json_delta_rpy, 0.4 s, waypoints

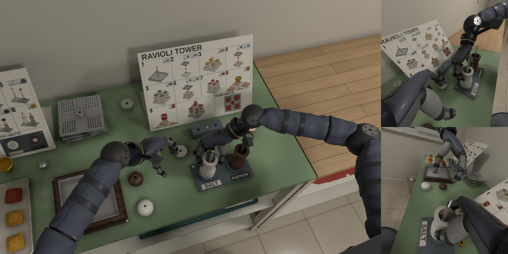R 515 -6 83, -35 19 -92, 46 89 1, 38, tips 17 18 125, 23 71 125, 6 71 125, -10 43 56, -22 42 51. L 530 130 151, -29 -34 -89, -76 65 0, 65, tips 15 -6 125, 23 -86 126, 6 -86 125, -10 -40 66, -22 -39 59. Base. Camera 158 266 1015, 46 -24 -85, -35 -93 7

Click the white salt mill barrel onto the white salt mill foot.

{"right": {"position": {"x": -0.6, "y": 0.1, "z": -1.3}, "rotation": {"roll": 0.2, "pitch": 0.2, "yaw": 0.3}, "grip": 0.54, "thumb": {"thumb_x": -0.4, "thumb_y": -8.4, "thumb_z": -0.5}, "index": {"index_x": 0.1, "index_y": 9.2, "index_z": 0.0}, "middle": {"middle_x": 0.0, "middle_y": 9.8, "middle_z": -0.1}, "ring": {"ring_x": 0.0, "ring_y": -1.0, "ring_z": 1.9}, "little": {"little_x": 0.2, "little_y": -1.0, "little_z": 2.1}}, "left": {"position": {"x": 0.5, "y": -0.5, "z": 0.8}, "thumb": {"thumb_x": 0.8, "thumb_y": 0.5, "thumb_z": -0.1}, "index": {"index_x": 0.0, "index_y": -0.2, "index_z": 0.0}, "middle": {"middle_x": -0.1, "middle_y": -0.2, "middle_z": -0.1}, "ring": {"ring_x": -0.1, "ring_y": -1.3, "ring_z": -1.3}, "little": {"little_x": 0.2, "little_y": -1.1, "little_z": -1.2}}}
